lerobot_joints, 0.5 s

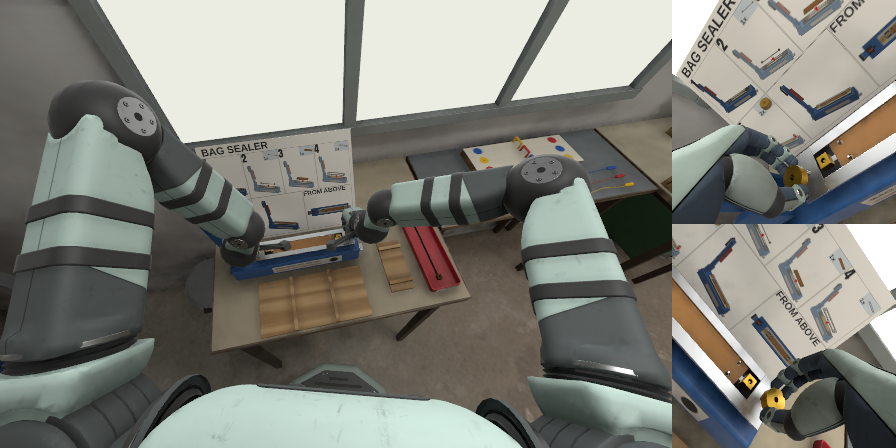R joints 97 11 55 97 41 31 -25, 511 -4 120, -1 1 -100, 96 28 0, 18, tips 12 25 104, 20 56 105, 5 55 105, -8 36 47. L joints 116 11 19 122 43 36 37, 443 241 120, -1 0 -100, -88 -48 1, 18, tips 13 -23 104, 20 -54 105, 5 -53 105, -8 -36 47. Torso joints 839. Base. Head 4 57. Camera 125 6 759, 54 4 -84, 7 -100 0
{"right_j1.pos": 96.9, "right_j2.pos": 10.8, "right_j3.pos": 55.2, "right_j4.pos": 97.4, "right_j5.pos": 40.9, "right_j6.pos": 31.4, "right_j7.pos": -25.0, "right_grip.pos": 22, "right_thumb_x.pos": 12.3, "right_thumb_y.pos": 25.0, "right_thumb_z.pos": 104.4, "right_index_x.pos": 19.9, "right_index_y.pos": 55.5, "right_index_z.pos": 105.2, "right_middle_x.pos": 4.8, "right_middle_y.pos": 55.1, "right_middle_z.pos": 104.8, "right_ring_x.pos": -8.2, "right_ring_y.pos": 35.7, "right_ring_z.pos": 47.1, "left_j1.pos": 115.7, "left_j2.pos": 10.9, "left_j3.pos": 18.8, "left_j4.pos": 122.5, "left_j5.pos": 43.2, "left_j6.pos": 35.9, "left_j7.pos": 37.1, "left_grip.pos": 22, "left_thumb_x.pos": 12.8, "left_thumb_y.pos": -22.9, "left_thumb_z.pos": 104.5, "left_index_x.pos": 19.8, "left_index_y.pos": -53.9, "left_index_z.pos": 105.4, "left_middle_x.pos": 5.2, "left_middle_y.pos": -53.3, "left_middle_z.pos": 105.2, "left_ring_x.pos": -8.4, "left_ring_y.pos": -35.9, "left_ring_z.pos": 47.0, "t1.pos": 838.8, "forward.pos": 0.0, "left.pos": 0.0, "turn_left.pos": 0.0, "pan.pos": 4.0, "tilt.pos": 56.9}

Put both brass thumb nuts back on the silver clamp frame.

{"right_j1.pos": 96.4, "right_j2.pos": 9.5, "right_j3.pos": 55.3, "right_j4.pos": 94.6, "right_j5.pos": 40.9, "right_j6.pos": 30.6, "right_j7.pos": -24.9, "right_grip.pos": 4, "right_thumb_x.pos": 12.9, "right_thumb_y.pos": 37.1, "right_thumb_z.pos": 101.1, "right_index_x.pos": 18.9, "right_index_y.pos": 49.2, "right_index_z.pos": 103.8, "right_middle_x.pos": 4.8, "right_middle_y.pos": 49.5, "right_middle_z.pos": 102.7, "right_ring_x.pos": -8.2, "right_ring_y.pos": 35.8, "right_ring_z.pos": 47.0, "left_j1.pos": 116.1, "left_j2.pos": 12.8, "left_j3.pos": 17.3, "left_j4.pos": 120.7, "left_j5.pos": 38.5, "left_j6.pos": 36.5, "left_j7.pos": 29.4, "left_grip.pos": 4, "left_thumb_x.pos": 12.8, "left_thumb_y.pos": -32.9, "left_thumb_z.pos": 101.5, "left_index_x.pos": 19.3, "left_index_y.pos": -49.1, "left_index_z.pos": 104.5, "left_middle_x.pos": 5.0, "left_middle_y.pos": -48.8, "left_middle_z.pos": 104.0, "left_ring_x.pos": -8.4, "left_ring_y.pos": -35.9, "left_ring_z.pos": 46.9, "t1.pos": 838.8, "forward.pos": 0.0, "left.pos": 0.0, "turn_left.pos": 0.0, "pan.pos": 3.9, "tilt.pos": 56.9}
